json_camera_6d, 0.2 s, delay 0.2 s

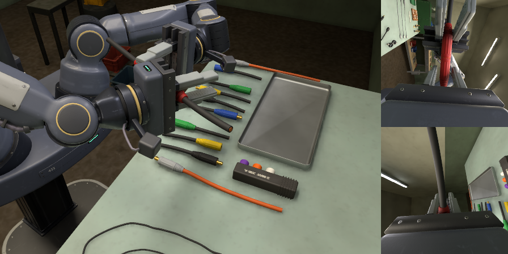R 30 -70 553, 87 -28 40, -3 78 63, 21. L -78 -94 575, -57 46 -68, 8 -79 -61, 36. Camera 640, 1 -75 -66
{"right": {"position": [0.030, -0.070, 0.553], "rotation": [0.486, 0.564, -0.668, -0.034, 0.776, 0.630], "gripper": 0.021}, "left": {"position": [-0.078, -0.094, 0.575], "rotation": [0.818, 0.402, -0.412, 0.082, -0.789, -0.608], "gripper": 0.036}}

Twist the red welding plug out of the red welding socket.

{"right": {"position": [0.030, -0.070, 0.554], "rotation": [0.483, 0.564, -0.669, -0.042, 0.779, 0.626], "gripper": 0.000}, "left": {"position": [-0.077, -0.096, 0.577], "rotation": [0.802, 0.418, -0.427, 0.079, -0.782, -0.618], "gripper": 0.000}}
